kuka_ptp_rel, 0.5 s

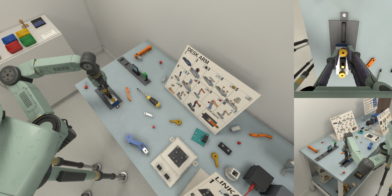R joints -62 108 72 128 64 92 -128, 569 -45 65, 0 0 -100, 85 -52 0, 22. Torso joints 590. Base. Camera 177 -476 795, 47 18 -86, 27 -96 -5

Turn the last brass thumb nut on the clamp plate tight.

PTP_REL {A1 2.44, A2 -6.01, A3 -2.39, A4 -0.40, A5 2.72, A6 6.17, A7 57.22}
GRIP(0.4)
